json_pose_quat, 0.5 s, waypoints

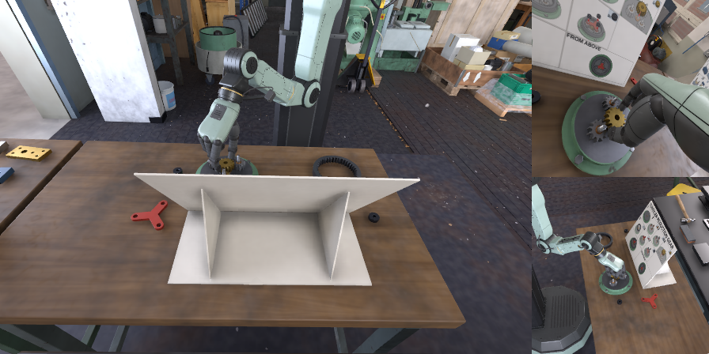R 464 -242 61, 0 -1 -100, 91 -42 0, 24, tips 21 26 149, 20 85 150, 8 54 75, -14 52 67. Base. Camera 1006 -88 511, -74 -5 -68, -9 99 4
{"arm": {"position": [0.464, -0.242, 0.061], "rotation": [0.003, 0.841, 0.540, -0.002], "gripper": 0.024, "thumb": [0.021, 0.026, 0.149], "index": [0.020, 0.085, 0.150], "middle": [0.008, 0.054, 0.075], "ring": [-0.014, 0.052, 0.067]}, "base": [0.000, 0.000, 0.000]}

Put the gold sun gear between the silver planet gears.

{"arm": {"rotation": [0.000, 0.839, 0.544, -0.001], "gripper": 0.028, "thumb": [0.021, 0.023, 0.148], "index": [0.020, 0.088, 0.150], "middle": [0.008, 0.053, 0.077], "ring": [-0.014, 0.051, 0.068]}, "base": [0.000, 0.000, -0.001]}
